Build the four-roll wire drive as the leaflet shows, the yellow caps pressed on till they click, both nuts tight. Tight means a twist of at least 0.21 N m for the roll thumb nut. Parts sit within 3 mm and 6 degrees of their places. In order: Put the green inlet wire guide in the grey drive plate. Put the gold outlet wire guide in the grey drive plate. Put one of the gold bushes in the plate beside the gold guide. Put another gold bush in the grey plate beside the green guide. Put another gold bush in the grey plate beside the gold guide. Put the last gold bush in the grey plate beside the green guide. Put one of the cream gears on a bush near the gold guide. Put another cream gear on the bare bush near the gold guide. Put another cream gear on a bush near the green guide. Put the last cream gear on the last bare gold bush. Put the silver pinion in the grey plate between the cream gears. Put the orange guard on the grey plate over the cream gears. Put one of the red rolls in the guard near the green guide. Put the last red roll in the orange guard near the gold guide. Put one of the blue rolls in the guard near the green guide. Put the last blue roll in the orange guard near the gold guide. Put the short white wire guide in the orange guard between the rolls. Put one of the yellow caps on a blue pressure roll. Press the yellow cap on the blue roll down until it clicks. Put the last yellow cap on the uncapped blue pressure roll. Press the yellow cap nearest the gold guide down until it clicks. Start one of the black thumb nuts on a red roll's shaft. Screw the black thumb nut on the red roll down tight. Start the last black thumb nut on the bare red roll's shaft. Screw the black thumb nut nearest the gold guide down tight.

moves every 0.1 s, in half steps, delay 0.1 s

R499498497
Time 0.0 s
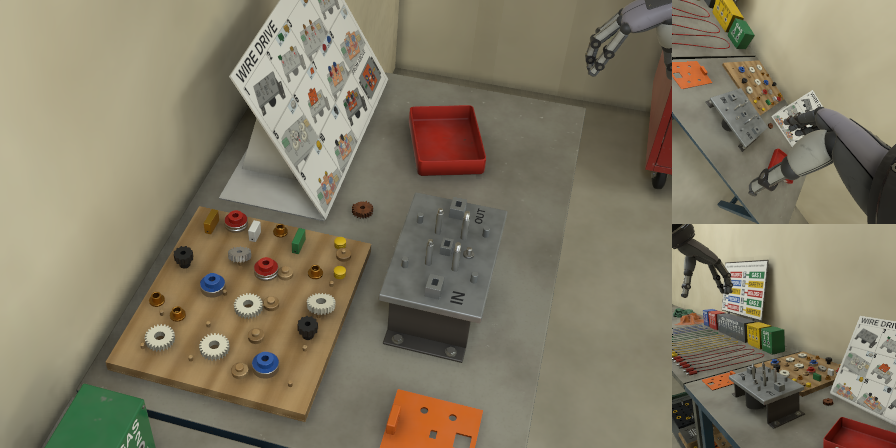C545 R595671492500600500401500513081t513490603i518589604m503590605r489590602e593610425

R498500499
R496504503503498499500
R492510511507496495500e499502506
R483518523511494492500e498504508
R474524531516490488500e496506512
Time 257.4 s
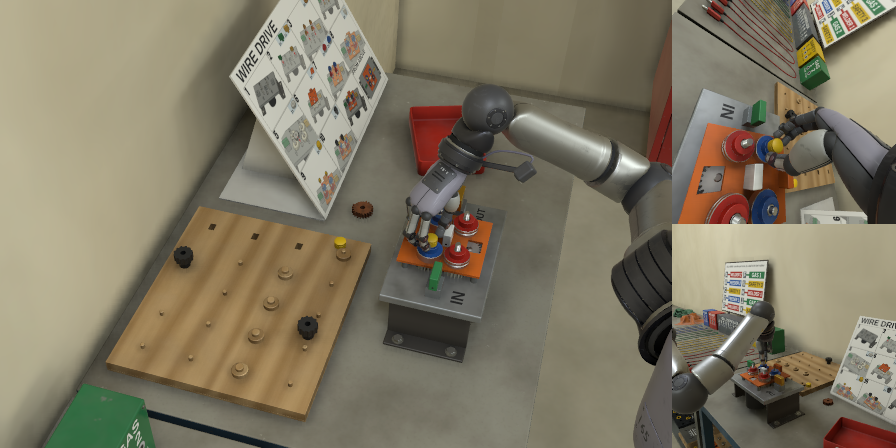C545 R535734480501600503421502439019t513524604i520556605m505555605r492534551e615725493

hold
hold
R500492500497500501500
R500486500495500502500t500503500i500497500m500497500
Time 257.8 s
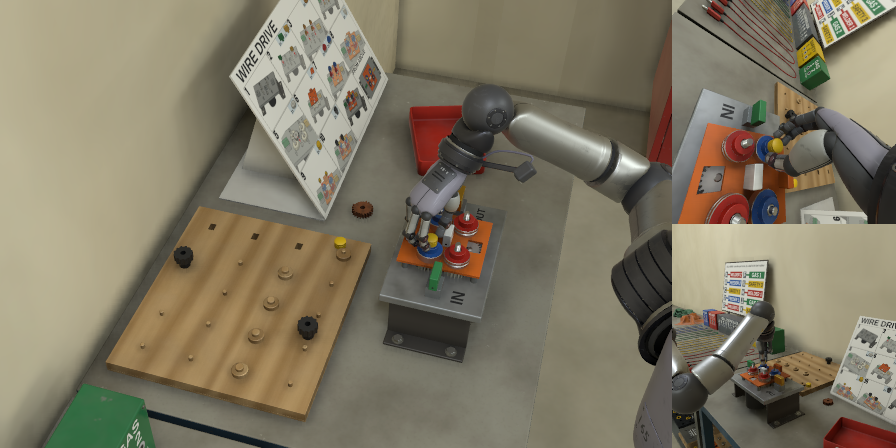C545 R535734480501600503421502439020t512523604i520556605m505556605r492533555e615725493

R499480497i499498500m500499500
R496480495t501507498i499496499m500498499r500501499
Rt501500500i500499500m500500501r500500501
Rt500504499i500497499m500498500r500500499
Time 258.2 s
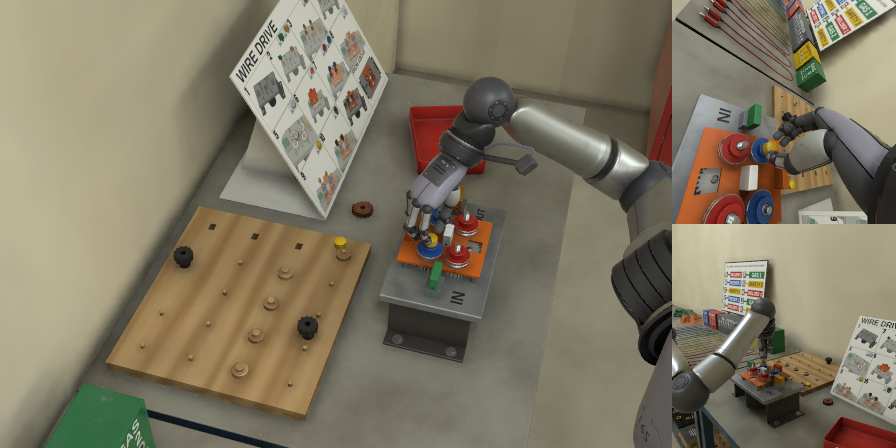C545 R534732480500600500421500439015t513526604i520554605m505554604r492534555e615725493

R499498497t499498501i500500501m500499501r500500501
Rt500501500i500499500m500499500
Rt500499501i500499500m500498500
Rt500503501i500495500m500495500
hold
Rt500504500i500496500m500495500
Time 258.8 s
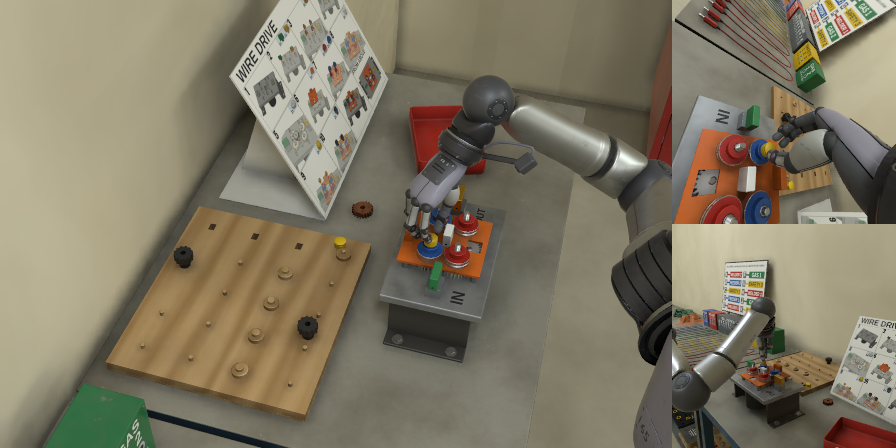C545 R534731480500600500421500439011t513527604i520551605m505551605r492534556e614725494

Rt500505500i500495500m500495500
Rt500505500i500495500m500495500
Rt500505500i500495500m500495500
Rt500502499i500498499m500499499
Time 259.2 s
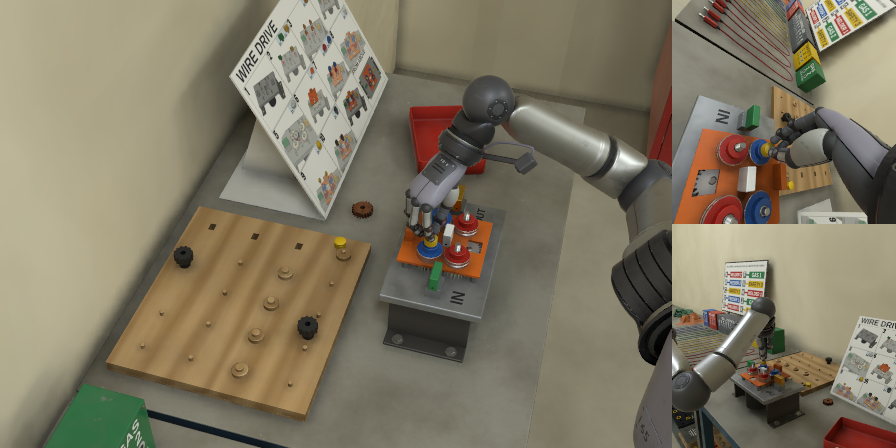C545 R534731480500600500421500439000t513533605i520545606m505545605r492534556e614725494

R499504497t500508497i499496498m500496498r500500499
R499508497t501513495i498493497m500494497r500500497
R499510497t501515494m499493497
R498512499t501507498i499496499m499497499
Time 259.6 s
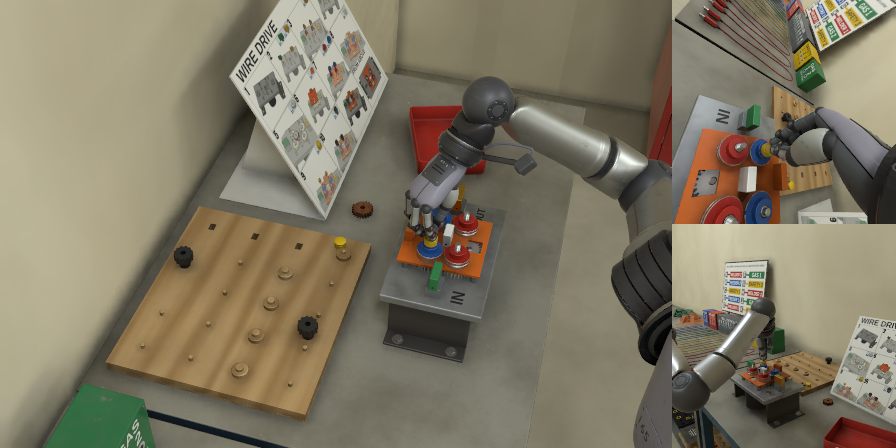C545 R534731480500600500421500439000t513536604i520542605m505542604r492534555e614725493

R498514499t501505498r500500498
R498516499r500500498
R498518499
R498520499r500501499
